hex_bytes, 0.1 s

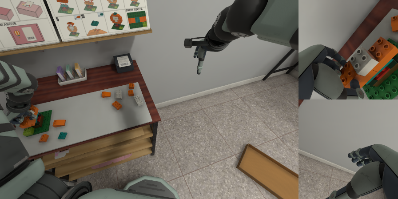R 183 295 401, 0 100 0, 14 0 99, 81, tips 13 -10 103, 18 89 104, 3 90 105, -11 90 102. L -554 515 272, 0 100 0, 95 0 32, 17, tips 14 -19 90, 14 -59 91, 5 -37 53, -9 -36 47. Base. Camera 1399, 0 79 61, 100 0 0

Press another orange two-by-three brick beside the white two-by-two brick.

8048038018008008000008008008008008008008008008008008008007F67FC7DA800800800FCC80182F8147FB7D4817800800800800800800800800800
